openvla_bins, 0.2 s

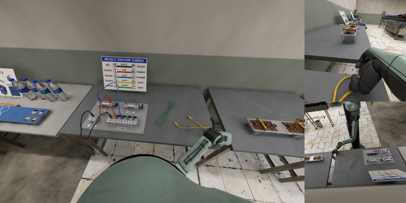R 489 243 760, 17 19 97, 95 22 -21, 13, tips 22 34 129, 23 79 130, 8 52 89, -14 48 80. Base. Head -15 48. Camera 737, 0 -67 -74

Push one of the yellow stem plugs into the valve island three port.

128 120 119 128 128 128 29 128 128 128 128 128 128 128 128 128 128 128 128 128 128 128 128 128
